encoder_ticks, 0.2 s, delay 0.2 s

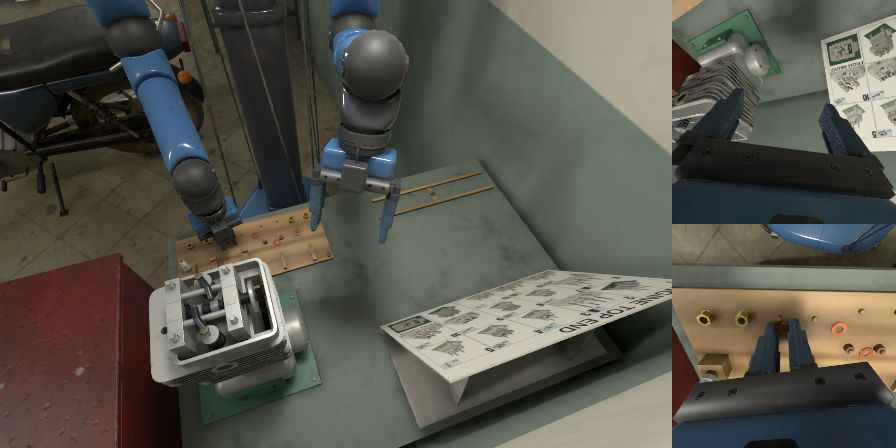R joints -19 -6 82 0 -76 -2, 363 -117 12, 0 0 -100, -36 93 0, 16. L joints -7 5 115 7 -95 -14, 527 138 276, 39 -17 -90, 39 92 0, 94. Torso joints 817. Base. Camera 803 72 714, -54 9 -84, 15 99 1
1830,1983,2977,2048,1183,2023,16,1974,2103,3352,2127,966,1886,94,817,0,0,2048

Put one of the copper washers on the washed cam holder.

1841,1993,3026,2047,1118,2017,0,1974,2103,3352,2127,966,1886,94,817,0,0,2048
